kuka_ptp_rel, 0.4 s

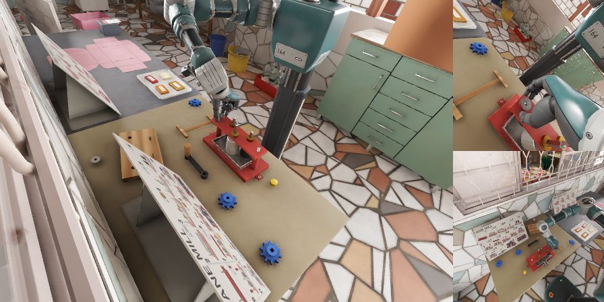R joints 94 25 -108 95 124 -94 -125, 405 -42 122, 0 1 -100, -98 -20 0, 36, tips 15 21 124, 24 72 126, 6 72 125, -10 40 66, -21 39 59. Torso joints 710. Base. Camera 913 372 592, -58 -41 -71, -67 74 11

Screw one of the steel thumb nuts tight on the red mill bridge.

PTP_REL {A1 3.14, A2 -6.67, A3 -2.19, A4 6.48, A5 -13.41, A6 -8.89, A7 -27.64}
SET_torso({t1 -5.6})
